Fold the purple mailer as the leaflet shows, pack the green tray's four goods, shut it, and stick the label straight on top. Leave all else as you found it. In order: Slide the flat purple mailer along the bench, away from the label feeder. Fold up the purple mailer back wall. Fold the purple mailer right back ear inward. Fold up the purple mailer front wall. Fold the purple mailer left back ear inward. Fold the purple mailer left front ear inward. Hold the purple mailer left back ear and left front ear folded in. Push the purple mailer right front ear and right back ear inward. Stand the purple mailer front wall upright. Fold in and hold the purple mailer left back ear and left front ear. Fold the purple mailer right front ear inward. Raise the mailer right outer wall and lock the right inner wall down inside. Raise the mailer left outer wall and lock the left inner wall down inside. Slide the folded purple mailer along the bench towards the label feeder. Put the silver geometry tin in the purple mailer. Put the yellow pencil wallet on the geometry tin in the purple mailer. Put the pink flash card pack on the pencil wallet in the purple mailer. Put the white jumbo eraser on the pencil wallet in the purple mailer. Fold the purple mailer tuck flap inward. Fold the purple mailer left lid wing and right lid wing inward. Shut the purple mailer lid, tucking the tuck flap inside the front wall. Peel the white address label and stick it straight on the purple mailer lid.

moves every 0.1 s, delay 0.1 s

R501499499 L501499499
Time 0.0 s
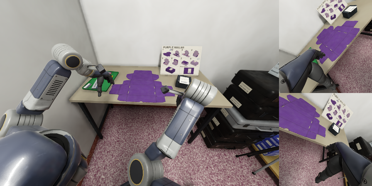C541 R546598331500600500536500593096t515488623i521606624m504606625r487607622l472604602e499598265 L448580353500600500464500407096t515512623i521394624m504394625r487393622l472396602e386577295 E521540

R500498499 L501497499
R500493499e500494500 L501492498e500494500
R500486498e500486499 L500486498e500487499
R501480498e500480499 L500480498e500481499
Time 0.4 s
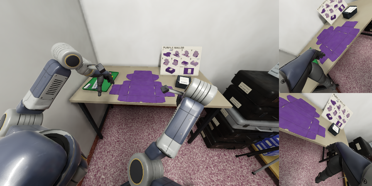C541 R546597331500600500536500593096t515488623i521606624m504606625r487607622l472604602e499597265 L448580352500600500464500407096t515512623i521394624m504394625r487393622l472396602e386576295 E521540

R501476498e500477501 L501475498e500477501
R501473499e500475503 L501472499e501475502
R501474499e500476502 L501474499e501476502
R500477499e500478501 L500478499e500479500
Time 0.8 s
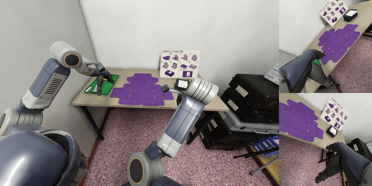C541 R546596331500600500536500593096t515488623i521606624m504606625r487607622l472604602e499597266 L448578353500600500464500407096t515512623i521394624m504394625r487393622l472396602e387575296 E521540

R500479499e500480500 L500479499e500480500
R501479499e500480500 L500479498e500480500
R501480499e500480500 L501479498e500480500
R501481498e500481500 L501480499e500481500
